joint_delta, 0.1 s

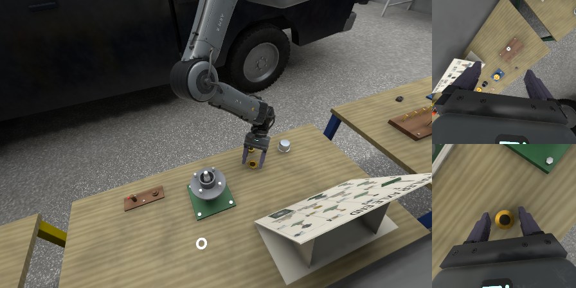R joints 26 48 -104 103 -13 -80 -13, 205 -305 28, 27 -44 -85, -85 -52 0, 61. L joints -25 136 32 94 -69 39 -124, 518 386 634, 18 -10 -98, -94 -31 -14, 94. Torso joints 615. Base. Camera 545 -673 696, -58 34 -74, 58 81 -8

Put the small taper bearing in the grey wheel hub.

R500500500500500500500466 B500500500
